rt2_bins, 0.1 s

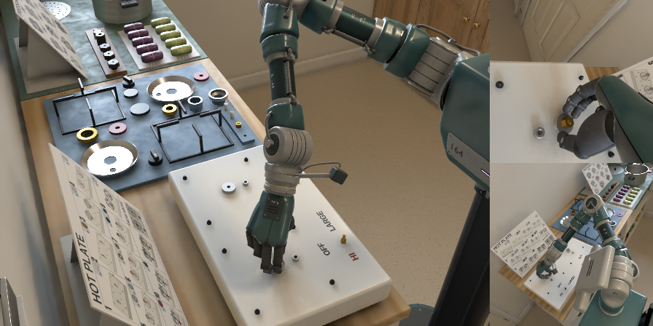R 487 -49 960, -1 0 -100, 71 70 -1, 27, tips 15 26 124, 24 68 126, 6 68 125, -10 41 66, -22 39 59. Base. Camera 818 529 1767, -32 -69 -65, -90 43 -2

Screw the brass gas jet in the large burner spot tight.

0 129 128 128 128 127 141 184 128 128 128 128 128 128 128 128 128 128 128 128 128 128 128 128 128 128
